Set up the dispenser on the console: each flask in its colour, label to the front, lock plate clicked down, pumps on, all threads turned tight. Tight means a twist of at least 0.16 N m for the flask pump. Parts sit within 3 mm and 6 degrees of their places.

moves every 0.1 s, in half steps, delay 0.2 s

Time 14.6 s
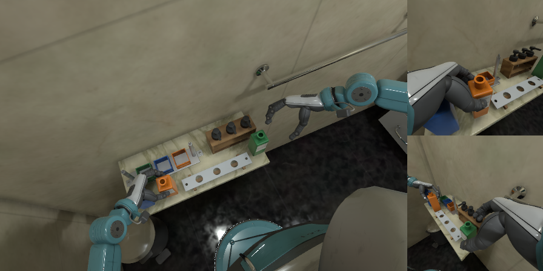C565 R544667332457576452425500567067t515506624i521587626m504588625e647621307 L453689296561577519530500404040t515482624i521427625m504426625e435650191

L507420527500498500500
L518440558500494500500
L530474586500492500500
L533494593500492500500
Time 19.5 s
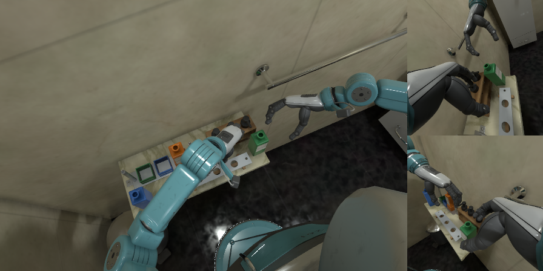C565 R544667332457576452425500567067t515506624i521587626m504588625e647620307 L514672319498599511436507423066t515494624i521412625m504413625e449648249

L578514513525550527500
L569514513523544523500
L556514512520536520500
L536510507514524513500
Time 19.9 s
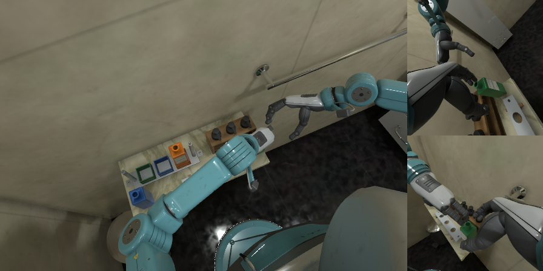C565 R544667332457576452425500567067t515506624i521587626m504588625e647620307 L528674322486594530414503449066t515494624i521412625m504413625e458645258

L516504503506512505500
hold
hold
hold
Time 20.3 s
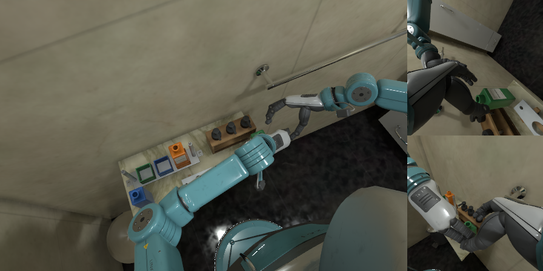C565 R544667332457576452425500567067t515506624i521587626m504588625e647620307 L535675324484590540407500463066t515494624i521412625m504413625e460644260

L496524509
L492546518
L490554522
L491548520
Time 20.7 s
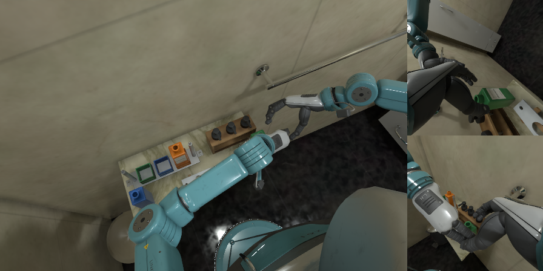C565 R544667332457576452425500567067t515506624i521587626m504588625e647620307 L534680326484591539407500463066t515494624i521412625m504413625e461645260

L493536516
L495526511
L498514505
hold
